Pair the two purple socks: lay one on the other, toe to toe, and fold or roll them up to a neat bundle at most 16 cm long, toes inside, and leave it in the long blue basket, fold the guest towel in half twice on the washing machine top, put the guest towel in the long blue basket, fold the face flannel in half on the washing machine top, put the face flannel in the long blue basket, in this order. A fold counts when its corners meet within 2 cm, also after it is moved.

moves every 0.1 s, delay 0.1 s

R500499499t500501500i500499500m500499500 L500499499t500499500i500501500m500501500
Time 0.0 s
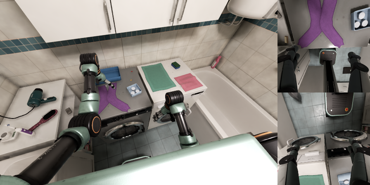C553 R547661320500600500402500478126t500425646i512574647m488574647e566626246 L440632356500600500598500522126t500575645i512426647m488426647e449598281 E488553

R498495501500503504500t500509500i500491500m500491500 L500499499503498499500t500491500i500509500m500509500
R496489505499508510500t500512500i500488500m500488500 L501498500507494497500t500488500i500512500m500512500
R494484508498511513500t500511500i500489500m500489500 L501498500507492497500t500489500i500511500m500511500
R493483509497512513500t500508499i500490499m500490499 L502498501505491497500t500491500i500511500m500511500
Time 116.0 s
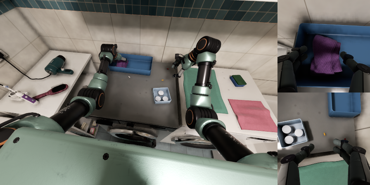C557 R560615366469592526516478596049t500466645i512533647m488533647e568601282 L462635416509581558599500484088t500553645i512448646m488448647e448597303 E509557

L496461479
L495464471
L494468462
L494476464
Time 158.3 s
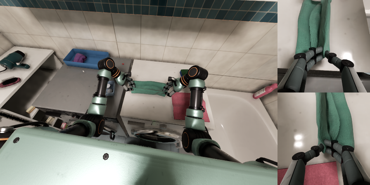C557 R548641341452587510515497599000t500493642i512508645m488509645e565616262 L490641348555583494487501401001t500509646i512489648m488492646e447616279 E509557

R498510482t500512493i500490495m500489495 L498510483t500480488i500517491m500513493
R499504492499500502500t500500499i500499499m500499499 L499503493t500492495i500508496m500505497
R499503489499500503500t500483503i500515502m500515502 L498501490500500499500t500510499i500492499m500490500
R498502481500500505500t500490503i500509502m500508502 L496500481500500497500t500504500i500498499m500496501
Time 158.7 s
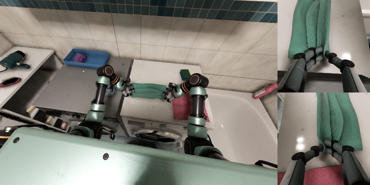C557 R547645335447584510515498599001t500491643i512509645m488509645e567620254 L489645342557582494487501401003t500510646i512489647m488491646e445620271 E509557

R497497476502500505500t500482503i500517501m500517502 L496496476500499496500t500512500i500489499m500488501
R497490477502501505500t500482501i500518500m500522500 L497489477501499497500t500517500i500483500m500480500
R499478487502501504500t500485500i500515500m500523499 L498478487501499498500t500519500i500481500m500477499
R501468501502501501500i500509500m500516499 L499468501502499499500t500513500i500487500m500486500
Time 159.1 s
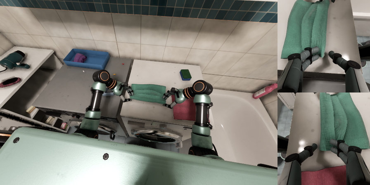C557 R546642326441580512516497599041t500471646i512527647m488530647e570622245 L488642334560580495488503401032t500525646i512477646m488476647e441622263 E509557

R506468520503501497500t500498500m500502500 L499468521503499502500t500506500m500495500
R511474534504502494500m500495501 L499474536505499505500
R515481542505502491500 L499481545507499507500
R517484546505501490500m500496500 L499484548508498508500m500501500
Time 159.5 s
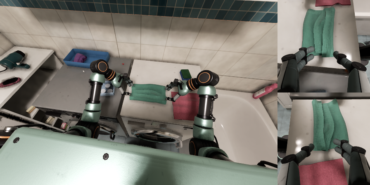C557 R549630336446582517518491598051t500466646i512533647m488536647e572620253 L487631344557582501490508401050t500534646i512467646m488466647e442620272 E509557

R517485546504501489500 L498485549508498510500
R517486546504501489500 L498486549507499510500
R516486547504501488500 L498486550507499511500
R515488544504501489500 L499488545507499510500
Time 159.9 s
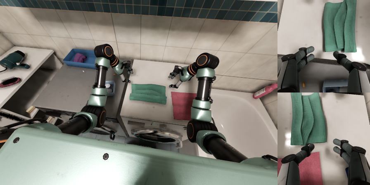C557 R557625356460589523516483597050t500466646i512533647m488533646e570611271 L486625366545589510490517402050t500534646i512467646m488467647e449611288 E509557

R509492526 L499492527505500506500
R503496508 L500496508
R500498498501500499500
hold
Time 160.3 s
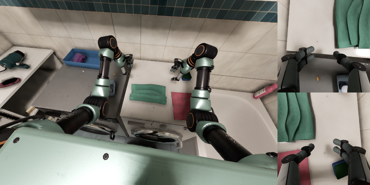C557 R560623366467591525516479597050t500466646i512533647m488533646e569604279 L486623376538591515488521403050t500534646i512467646m488467647e453604296 E509557

hold
hold
hold
R500499499 L500499500
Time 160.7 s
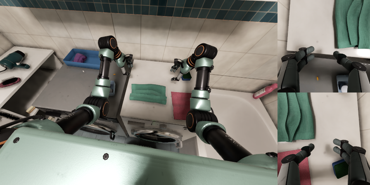C557 R560623366467591526515478596050t500466646i512533647m488533646e569604279 L486623376538591515488521403050t500534646i512467646m488467647e453604296 E509557

R500499499 L500500500
hold
hold
hold
R492504493500500502500t500509500i500491500m500492500 L505503491500500498500t500491500i500508500m500508500
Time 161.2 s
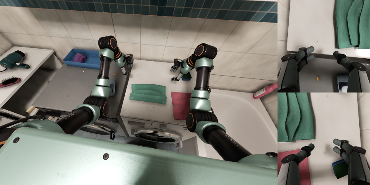C557 R560623366467591526515478596050t500466646i512533647m488533646e569604280 L486623376538591515488521403050t500534646i512467646m488467647e453604296 E509557

R484509486500500504500t500512500i500488500m500488500 L511508482499500496500t500488500i500512500m500512500
R480511482501499506500t500513500i500488500m500488500 L515511477499501494500t500488500i500512500m500512500
R481510483501499506500t500513500i500488500m500488500 L515511478499501494500t500487500i500512500m500512500
R481511484501499506500t500508500i500488500m500488500 L515511479499501494500t500489500i500512500m500512500
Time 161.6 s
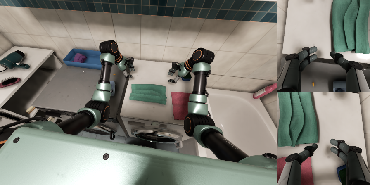C557 R555626361463589526516479596030t500476646i512523647m488524646e567608275 L490626371543589514489521403030t500524646i512477646m488476647e454608291 E509557

R482511485501499506500t500506500i500494500m500493500 L515511480499501494500t500496498i500503499m500503499
R481512483500498506500t500504500i500495500m500495500 L515512479499501494500t500487495i500510497m500510497
R481511483500498505500t500504499i500497499m500498499 L514510479499501495500t500498499i500501499m500502499
R481511484501499505500t500510496i500492497m500493498 L514510479499501494500t500489496i500509497m500509497
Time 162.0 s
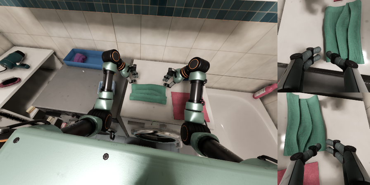C557 R547631355455585526516479597011t500485646i512514647m488514647e563613268 L496631362550585512489520403011t500514644i512486646m488485646e456613283 E509557

R482510484501499506500t500501500i500499500m500498500 L514511480499501494500t500484493i500514495m500514495
R482511484500499506500 L514511480499502494500t500502501i500498501m500499501
R482511485500499505500 L514511480499502493500t500496499i500503499m500503499
R483512485500499505500 L513512481498501493500t500510505i500494503m500494503
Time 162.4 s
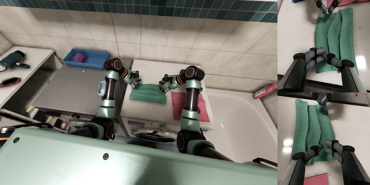C557 R539636348447581526516480597004t500489645i512510646m488511646e559617260 L503636354558581510489520403000t500503641i512494643m488494643e459617274 E509557

R485513487500499504500 L511513484498501494500
R490514491501499503500 L507514490499501496500i500496503
R496514496 L503514495
R500513499 L501514498
